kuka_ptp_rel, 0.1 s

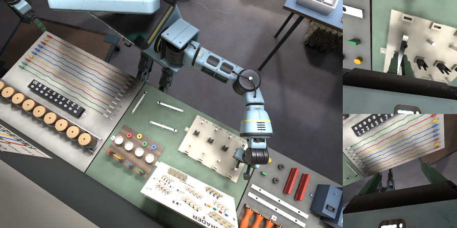R joints 145 67 -84 115 -61 116 -125, 362 -338 381, 0 0 -100, 0 -100 0, 110. L joints 120 106 -105 68 91 -81 -28, 209 791 85, -1 0 -100, 17 -99 0, 11. Torso joints 440. Base. Camera 491 577 1107, -24 -20 -95, -63 78 0

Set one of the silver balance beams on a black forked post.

L: PTP_REL {A1 0.14, A2 -0.26, A3 -0.51, A4 -0.76, A5 0.79, A6 0.29, A7 -0.60}
L: GRIP(0.0)
